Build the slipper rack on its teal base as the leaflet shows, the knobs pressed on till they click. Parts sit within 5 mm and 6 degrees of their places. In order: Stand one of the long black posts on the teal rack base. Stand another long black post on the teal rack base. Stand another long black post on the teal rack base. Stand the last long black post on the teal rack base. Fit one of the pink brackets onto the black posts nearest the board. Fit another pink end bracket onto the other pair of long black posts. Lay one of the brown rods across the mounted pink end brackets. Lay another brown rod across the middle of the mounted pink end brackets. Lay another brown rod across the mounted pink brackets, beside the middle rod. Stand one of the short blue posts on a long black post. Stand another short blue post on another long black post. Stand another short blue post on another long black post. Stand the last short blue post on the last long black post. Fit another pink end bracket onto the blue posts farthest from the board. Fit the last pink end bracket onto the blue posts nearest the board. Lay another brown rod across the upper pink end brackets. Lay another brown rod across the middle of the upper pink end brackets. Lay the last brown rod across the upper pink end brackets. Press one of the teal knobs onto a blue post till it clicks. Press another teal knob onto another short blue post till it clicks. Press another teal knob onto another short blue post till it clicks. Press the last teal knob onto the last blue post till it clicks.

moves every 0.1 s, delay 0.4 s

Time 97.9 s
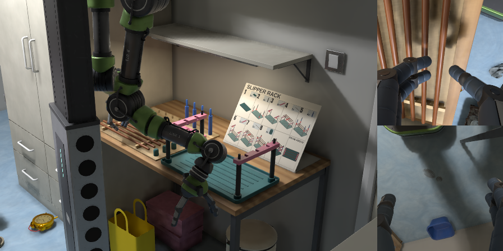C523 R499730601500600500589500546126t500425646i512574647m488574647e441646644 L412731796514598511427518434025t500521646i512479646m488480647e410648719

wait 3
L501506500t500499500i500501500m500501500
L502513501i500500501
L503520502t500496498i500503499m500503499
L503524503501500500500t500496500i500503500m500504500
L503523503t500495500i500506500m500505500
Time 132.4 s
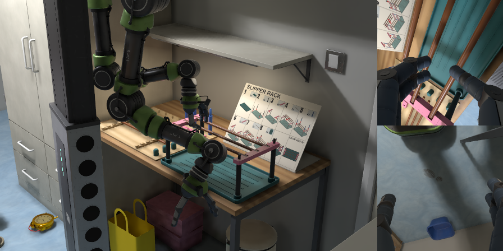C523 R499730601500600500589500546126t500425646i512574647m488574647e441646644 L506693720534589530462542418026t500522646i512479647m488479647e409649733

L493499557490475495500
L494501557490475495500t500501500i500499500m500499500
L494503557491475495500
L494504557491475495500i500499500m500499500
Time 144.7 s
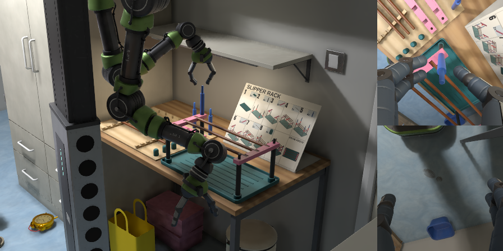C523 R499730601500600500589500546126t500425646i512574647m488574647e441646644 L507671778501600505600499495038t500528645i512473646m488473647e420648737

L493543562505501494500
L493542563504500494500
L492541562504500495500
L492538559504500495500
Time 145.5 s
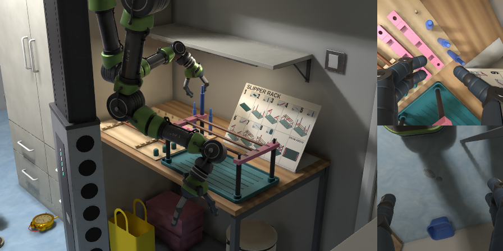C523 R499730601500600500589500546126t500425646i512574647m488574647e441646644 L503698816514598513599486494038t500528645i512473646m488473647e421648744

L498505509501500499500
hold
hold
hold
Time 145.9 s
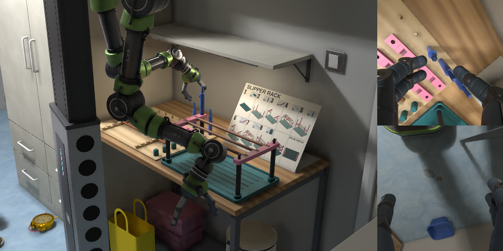C523 R499730601500600500589500546126t500425646i512574647m488574647e441646644 L502706828518597516598483493038t500528645i512473646m488473647e424646750

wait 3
L500499499
hold
hold
L500505499498500502500t500499500m500501500
L500512500496499505500t500499500
L500520500493499508500t500495499i500503499m500504499
L500525501491500510500t500497500i500503500m500503500
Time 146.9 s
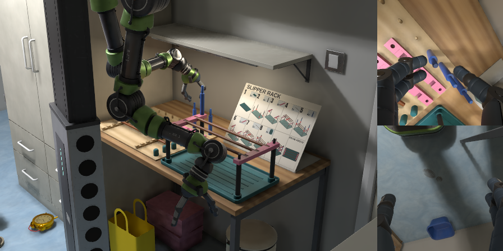C523 R499730601500600500589500546126t500425646i512574647m488574647e441646644 L502706829518597516598483493038t500528645i512473646m488473647e424646751

L500528500490500511500t500496499i500503499m500503499
L500528500491500510500t500499501i500502501m500502501
L500528499493500508500t500497500i500501500m500502500
L500528500495500506500t500493498i500505499m500505499
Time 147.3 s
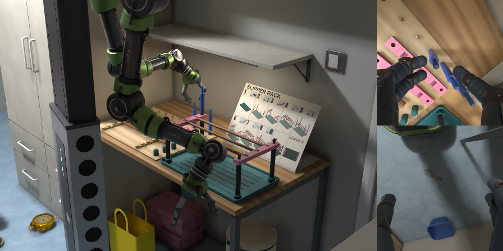C523 R499730601500600500589500546126t500425646i512574647m488574647e441646644 L502710829513598512599488495034t500526645i512474646m488475646e428645755

L500525499497500504500t500495500i500505500m500505500
L499521499
L499514499t500498501i500503501m500503501
Lt500496500i500504500m500504500
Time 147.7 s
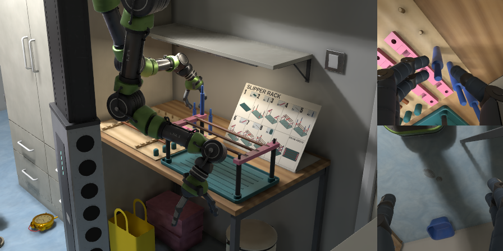C523 R499730601500600500589500546126t500425646i512574647m488574647e441646644 L502720829503600502600498495029t500523645i512477646m488478646e433641762

Lt500496500i500505500m500505500
Lt500496500i500505500m500505500
Lt500496500i500504500m500505500
Lt500501500i500505500m500500499
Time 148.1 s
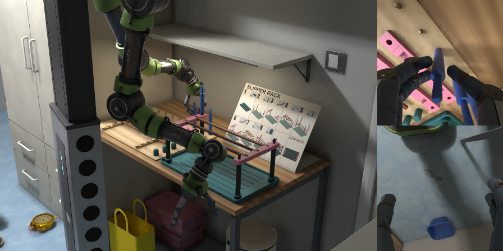C523 R499730601500600500589500546126t500425646i512574647m488574647e441646644 L502726829500600500600500495019t500518645i512482647m488482647e436640765

Lt500497499i500502499m500503499
Lt500491496i500506497m500507497
L499498499t500488495i500507497m500509497
L499490499
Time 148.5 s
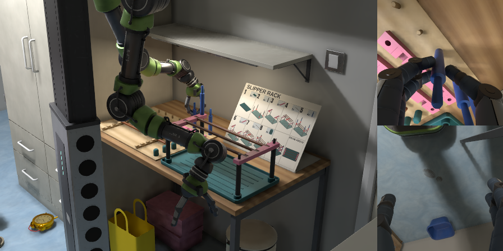C523 R499730601500600500589500546126t500425646i512574647m488574647e441646644 L502727829500600500600500495012t500515646i512486647m488486647e436640765

L498481498m500509497
L492473495499502500500
L485469489499504500500
L477465479498508500500i500508497
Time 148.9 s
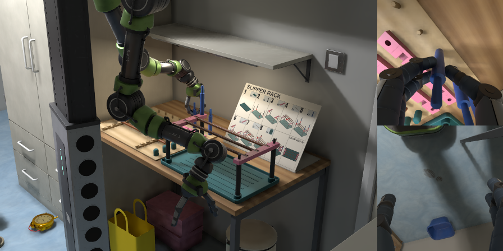C523 R499730601500600500589500546126t500425646i512574647m488574647e441646644 L502727829500600500600500495009t500513645i512487646m488487646e435640765

L472462468498511501500t500490496i500509497m500510497
L471462456497513502500t500488495i500510496m500511496
L473463447497514502500t500486494i500511495m500512495
L477465440497515502500
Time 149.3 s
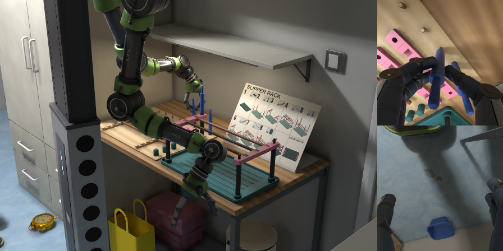C523 R499730601500600500589500546126t500425646i512574647m488574647e441646644 L499719827500600499600500493009t500513644i512487646m488487646e431643760

L480467436497516502500i500511496m500512495
L481469434497516502500
L482470433497516502500
L482471433497516502500
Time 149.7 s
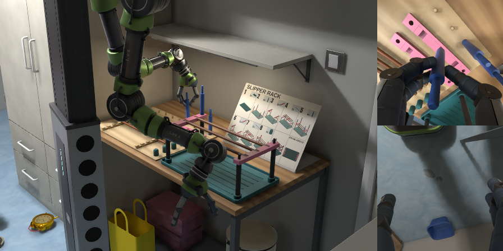C523 R499730601500600500589500546126t500425646i512574647m488574647e441646644 L491708814499600497598501479008t500513644i512488646m488487646e423647748

L482471434497516502500
L481472434497516502500
L481472434497516502500
L480472434497515502500
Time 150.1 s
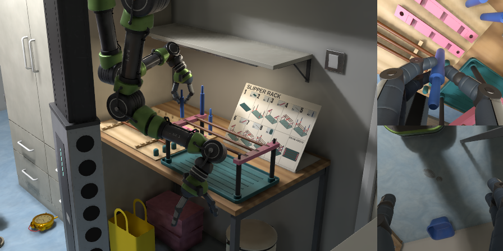C523 R499730601500600500589500546126t500425646i512574647m488574647e441646644 L485698794496600495593502463008t500513644i512488646m488487646e414649736

L480472434496515502500
L479472434496515501500
L479473435496515501500
L479474439496514500500
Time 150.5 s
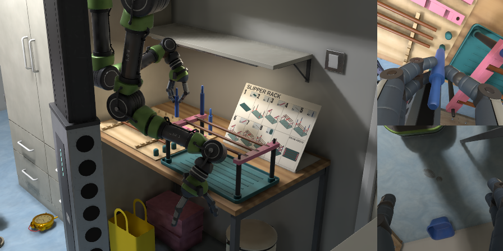C523 R499730601500600500589500546126t500425646i512574647m488574647e441646644 L480689773493600494585503448008t500513644i512488646m488487646e405648727

L481477446497513500500
L485482457497510500500
L489487469498508500500
L493492481
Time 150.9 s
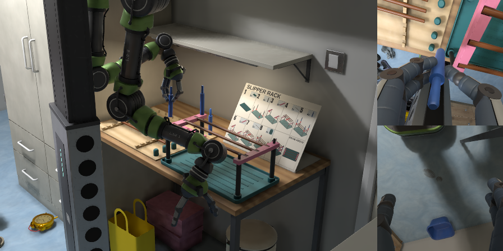C523 R499730601500600500589500546126t500425646i512574647m488574647e441646644 L474681753491599492576502435008t500513644i512488646m488487646e395647722

hold
hold
L499499499499500500500
hold
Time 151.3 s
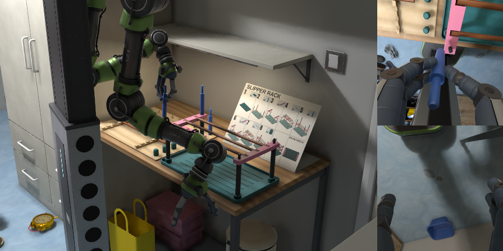C523 R499730601500600500589500546126t500425646i512574647m488574647e441646644 L469675740490599491568501427008t500513644i512488646m488487646e389645722

hold
L502502496503500499500
L505504492506500497500
L508506488508500496500
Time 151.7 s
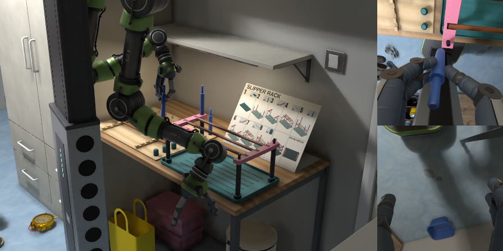C523 R499730601500600500589500546126t500425646i512574647m488574647e441646644 L469674738490599491567500426008t500513644i512488646m488487646e388645722

L509506488509501495500
L507509490508501496500
L504511494
L502515497503500498500
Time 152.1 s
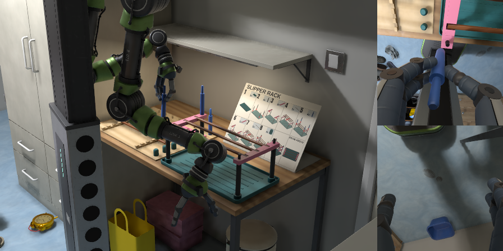C523 R499730601500600500589500546126t500425646i512574647m488574647e441646644 L470675737491599494567501426008t500513644i512488646m488487646e386645723

L501516499
L500518499
L499517499
L499513499
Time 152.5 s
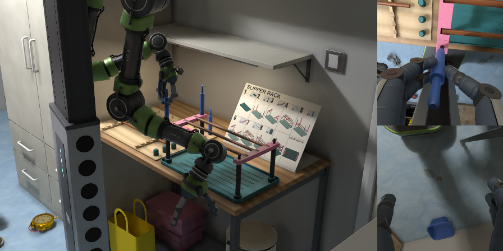C523 R499730601500600500589500546126t500425646i512574647m488574647e441646644 L472678734495600502567505426008t500513644i512488646m488487646e383644725

hold
hold
hold
hold
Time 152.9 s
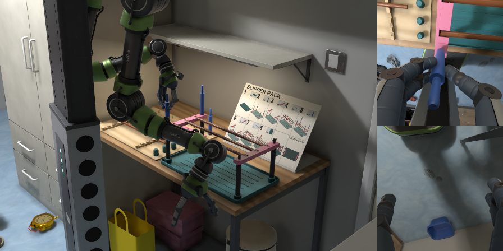C523 R499730601500600500589500546126t500425646i512574647m488574647e441646644 L472683734495600502567505426008t500513644i512488646m488487646e381643725

Lt500490496i500508496m500509496
Lt500497499i500503499m500503499
Lt500501500i500499500m500499500
Lt500502500i500498500m500498500
Lt500503500i500497500m500497500
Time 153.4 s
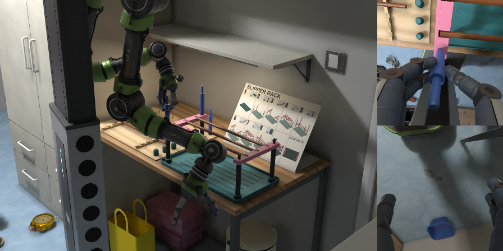C523 R499730601500600500589500546126t500425646i512574647m488574647e441646644 L472685734496600502567505426010t500514645i512487646m488486647e381643725

Lt500504500i500496500m500496500
Lt500508500i500492500m500492500
Lt500506500i500494500m500494500
Lt500504501
L500496499500500501500t500500501i500500501m500501500
L500486499498500502500m500501500
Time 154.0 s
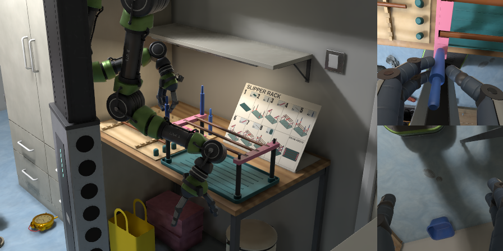C523 R499730601500600500589500546126t500425646i512574647m488574647e441646644 L472685734496600502567505426019t500519645i512482646m488482647e381643725

L501473499497500504500t500503500i500497500m500497500
L502461500495500506500t500504500
L503454500494500507500t500505500i500495500m500495500
L503457502494499507500t500504500i500496500m500496500
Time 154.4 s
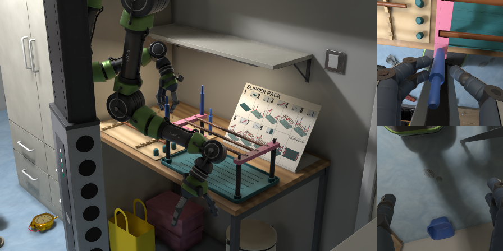C523 R499730601500600500589500546126t500425646i512574647m488574647e441646644 L472684734495600502567505426026t500522646i512479647m488479647e382644725

L503467506496498505500
L505483515498496503500
L507497525500494500500
L511510538502491497500
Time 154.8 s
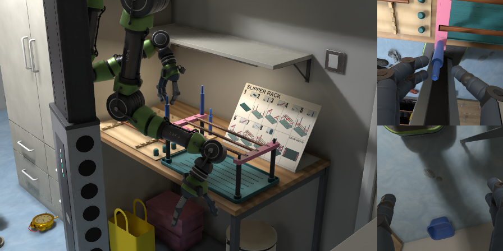C523 R499730601500600500589500546126t500425646i512574647m488574647e441646644 L473671734489599496567505426035t500526646i512475647m488475647e391646726

L515518549504488495500
L518525557506485494500
L521528562506484493500
L522530564506483493500
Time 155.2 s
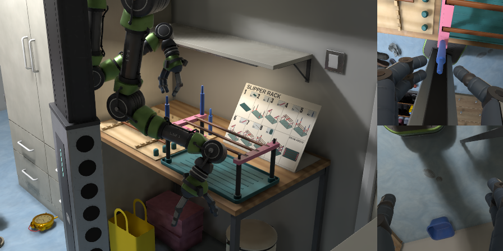C523 R499730601500600500589500546126t500425646i512574647m488574647e441646644 L475668740488599494571505430038t500528646i512473647m488473647e397647727

L523531565506483492500
L524531565506483492500
L525532564506483492500
L527532564506483492500
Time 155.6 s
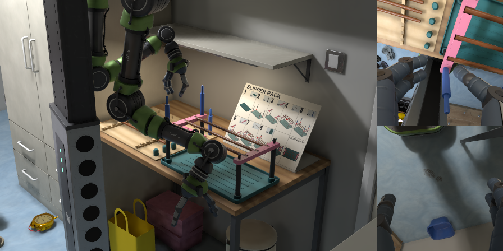C523 R499730601500600500589500546126t500425646i512574647m488574647e441646644 L482676758495600498582503442038t500528646i512473647m488473647e401648726

L528532563506483492500
L530532563506483492500
L531531562506483491500
L532531561505483491500
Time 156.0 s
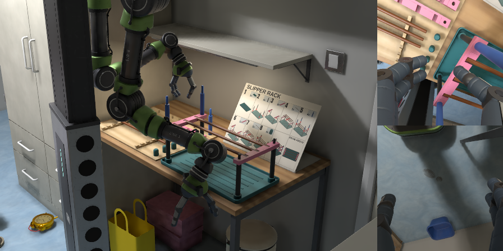C523 R499730601500600500589500546126t500425646i512574647m488574647e441646644 L490686778503600502591499458038t500528646i512473647m488473647e408649730

L532530559505483491500
L530529555504484492500
L528525548504486492500
L522520538503489494500
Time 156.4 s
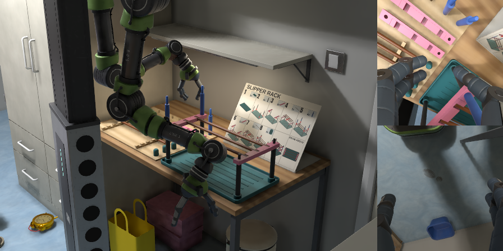C523 R499730601500600500589500546126t500425646i512574647m488574647e441646644 L500696798510599509596492475038t500528646i512473647m488473647e416649737

L516514527503492495500
L509508515
hold
hold
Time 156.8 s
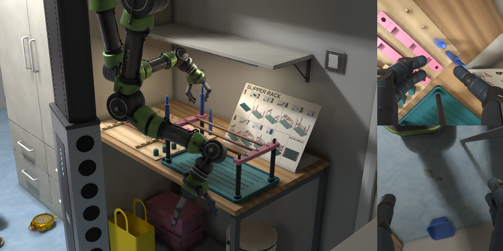C523 R499730601500600500589500546126t500425646i512574647m488574647e441646644 L509704814516598514598485490038t500528646i512473647m488473647e423647745

hold
hold
L500505500498500502500t500499500i500501500m500501500
L500512500495500505500
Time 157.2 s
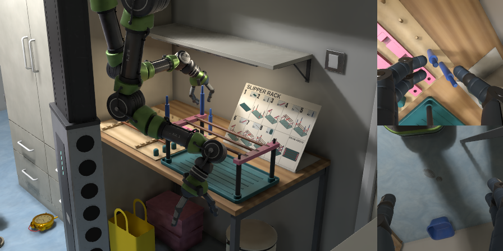C523 R499730601500600500589500546126t500425646i512574647m488574647e441646644 L511706818518597516598483494038t500528646i512473647m488473647e425647747

L500520500493500508500t500495499i500504499m500504499
L500526500491500510500t500497500i500503500m500503500
L501528501490500510500t500495499i500504499m500504499
L500528501491500510500t500499500i500502500m500502500
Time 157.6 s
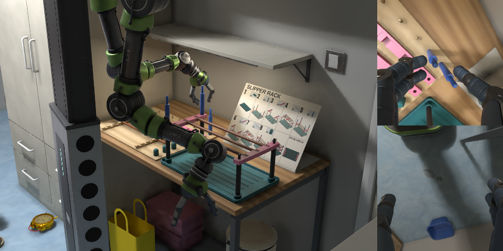C523 R499730601500600500589500546126t500425646i512574647m488574647e441646644 L511708818516598515599485494037t500527646i512474647m488474647e426646748

L500528500492500508500t500496499i500503499m500503499
L499528499494500506500t500498501i500502501m500502501
L499526499t500496501i500504501m500504501
L499521499t500497501
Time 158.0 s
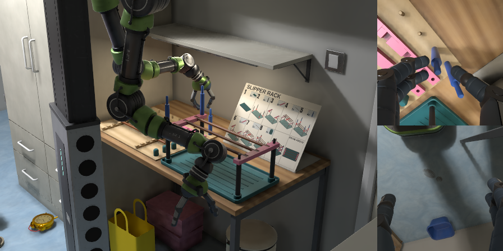C523 R499730601500600500589500546126t500425646i512574647m488574647e441646644 L511716818506600505600494495029t500523645i512477646m488477646e433644755

L499514499500500501500t500495500i500505500m500505500
L499507500t500494500i500506500m500506500
Lt500494500i500506500m500506500
Lt500495500i500505500m500506500
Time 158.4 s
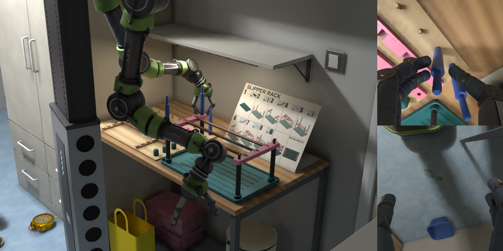C523 R499730601500600500589500546126t500425646i512574647m488574647e441646644 L511725818500600499600499495022t500520646i512481647m488480647e437641760

Lt500499500i500501500m500506500
Lt500495498i500504498m500504498
Lt500489495i500508496m500507496
Lt500485493i500511495m500510495
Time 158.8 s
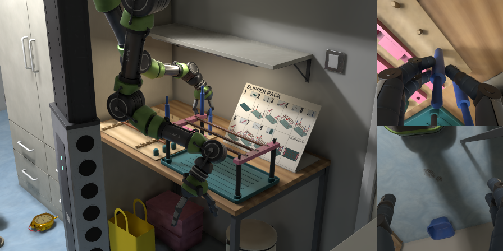C523 R499730601500600500589500546126t500425646i512574647m488574647e441646644 L511727818500600500600500495012t500514646i512486647m488486647e438641760

L499498499t500488495i500509497m500508497
L499489499
L498479498500500499500i500509497m500509497
L492470496501501498500i500510496
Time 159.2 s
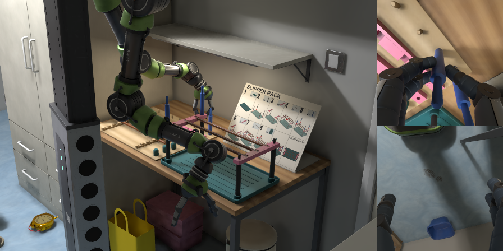C523 R499730601500600500589500546126t500425646i512574647m488574647e441646644 L511727818500600500600500495009t500513645i512487646m488487646e438641760

L487465491502501497500t500488495m500510496
L486463483502502496500i500511496
L490463475502503496500t500487495
L501465463502504497500t500486493i500512495m500512495
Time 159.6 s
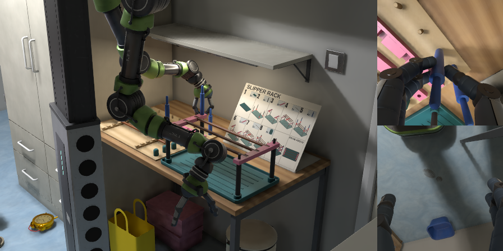C523 R499730601500600500589500546126t500425646i512574647m488574647e441646644 L511722818501600500600499495009t500513645i512487646m488487647e436642758

L512468453502505498500t500485493i500513495
L524472445502506499500
L532477441501507499500t500486494
L537481439501507500500
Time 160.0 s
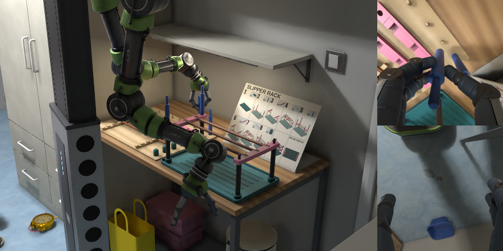C523 R499730601500600500589500546126t500425646i512574647m488574647e441646644 L508711811505600502600495492008t500512645i512487646m488487646e428646750

L539483439500507500500
L539484438500507501500
L539483439500508501500
L538483438500508501500
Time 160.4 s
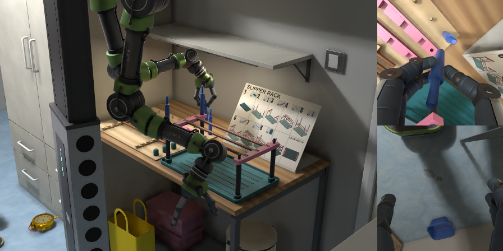C523 R499730601500600500589500546126t500425646i512574647m488574647e441646644 L517703794506600504599495485008t500512645i512487646m488487646e426647744

L538483438499508500500
L537482437499508501500
L536481437499508501500
L536480437499508501500
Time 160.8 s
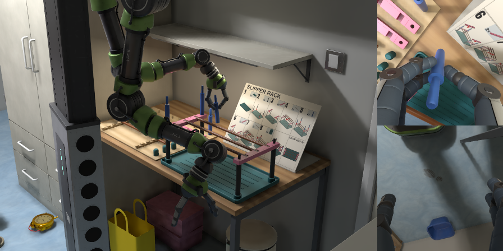C523 R499730601500600500589500546126t500425646i512574647m488574647e441646644 L529699776505600504597496477008t500512645i512487646m488487646e431646741

L535480437499508501500
L534480437499508501500
L533479437499508501500
L532479437498508501500
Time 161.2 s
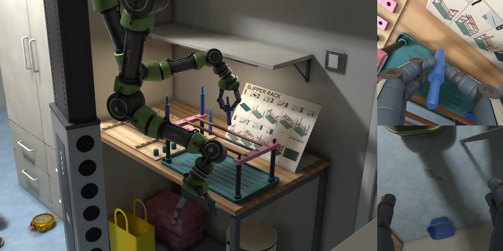C523 R499730601500600500589500546126t500425646i512574647m488574647e441646644 L541693756504600503595498469008t500512644i512487646m488487646e439645739

L532479436498508501500
L532479436498508501500
L532479436499508501500
L532479436499508501500
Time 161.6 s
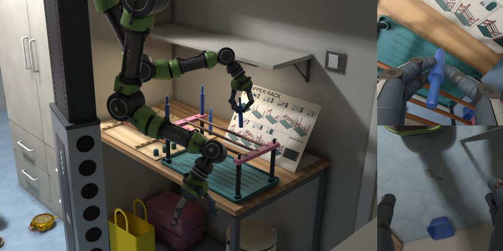C523 R499730601500600500589500546126t500425646i512574647m488574647e441646644 L552687737502600502592499461008t500512644i512487646m488487646e449641736

L531480436499508501500
L529481440499507500500
L526483446499506500500
L520486457499504500500
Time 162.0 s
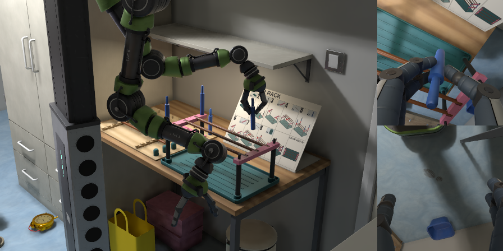C523 R499730601500600500589500546126t500425646i512574647m488574647e441646644 L563681717501600501588500453008t500512644i512487646m488487646e461635730

L514489469499503500500
L507493482
hold
L500498497
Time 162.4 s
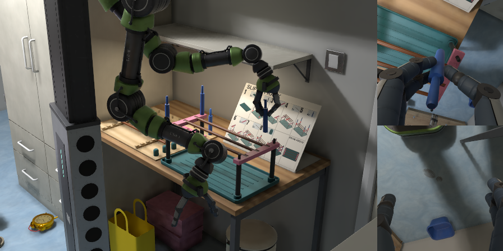C523 R500730601500600500589500546126t500425646i512574647m488574647e441646644 L572676699500600500585500447008t500512644i512487646m488487646e471627723

hold
hold
hold
hold
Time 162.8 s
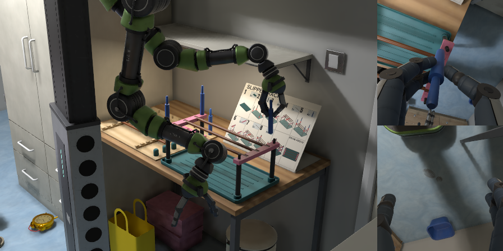C523 R499730601500600500589500546126t500425646i512574647m488574647e441646644 L574675695500600500584500446008t500512644i512487646m488487646e474624721

hold
L498499502
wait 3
L498499501t500487495m500513495
hold
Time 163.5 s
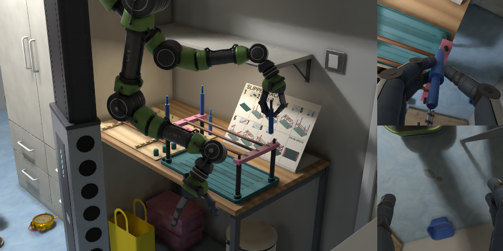C523 R500730601500600500589500546126t500425646i512574647m488574647e441646644 L574675695500600500584500446008t500512644i512487646m488487646e474624721

hold
L506503496502501502500
L512507491503501503500
L514510490503501503500
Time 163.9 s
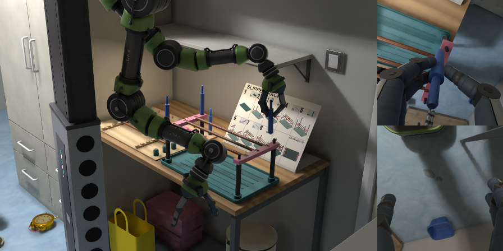C523 R499730601500600500589500546126t500425646i512574647m488574647e441646644 L574675695500600500584500446008t500512645i512487646m488488646e474624721

L510513492503500503500
L505515496
L501516498
L499516500
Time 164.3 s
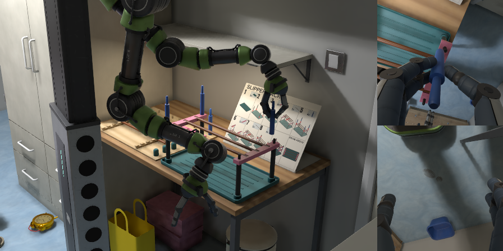C523 R499730601500600500589500546126t500425646i512574647m488574647e441646644 L577676693498600502584503445008t500512645i512487646m488488646e478619719

L498516500
L498512501
hold
hold
